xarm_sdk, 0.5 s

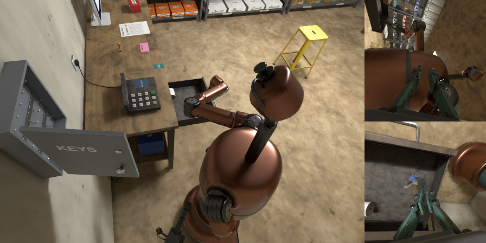R 458 -489 134, 11 29 -95, -94 35 0, 8. L 159 285 396, 10 -94 33, -8 32 94, 22. Camera 103 526 1528, 26 -49 -84, -85 -53 5
right.set_servo_cartesian([458.0, -488.6, 134.4, -179.8, 17.9, -110.6])
right.set_gripper_position(47)
left.set_servo_cartesian([158.7, 284.9, 396.1, 70.9, -2.6, 7.1])
left.set_gripper_position(136)

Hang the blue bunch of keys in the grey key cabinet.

right.set_servo_cartesian([428.9, -456.3, 227.5, -182.4, 12.0, -104.8])
right.set_gripper_position(1)
left.set_servo_cartesian([227.6, 251.8, 483.1, 76.5, 12.8, -6.7])
